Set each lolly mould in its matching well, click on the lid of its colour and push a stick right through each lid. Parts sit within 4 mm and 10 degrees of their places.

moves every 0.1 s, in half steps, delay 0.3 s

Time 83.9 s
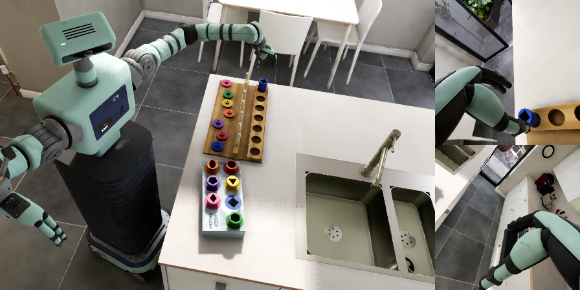C551 R421668316500600500589500455081t513490603i518589604m503590605e352678335 L575735560500600499406500465060t512497605i521425605m506424605e482706567

L514562534501496498500
L507566522
L504566512502498501500
L502562507
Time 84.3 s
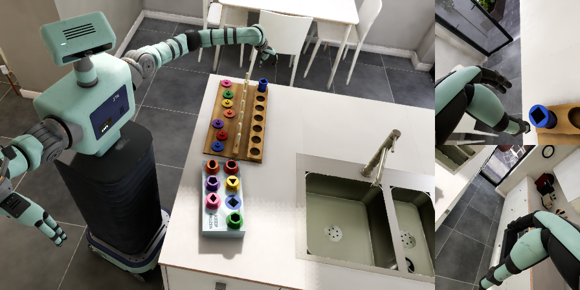C551 R421668316500600500589500455081t513490603i518589604m503590605e352678335 L580746573500600500408500460060t512497605i521425605m506424605e485712564

L501554503
L499532502
L498508499501500498500
hold
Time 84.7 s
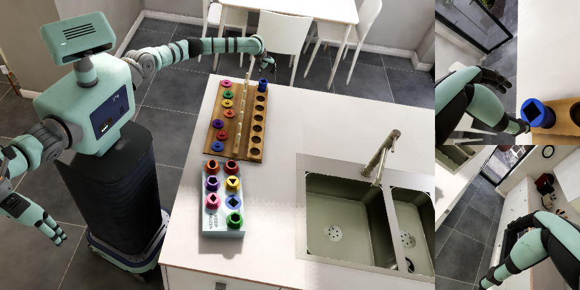C551 R421668316500600500589500455081t513490603i518589604m503590605e352678335 L581761576499600500409499459060t512497605i521425605m506424605e486719561

hold
hold
hold
L496496499
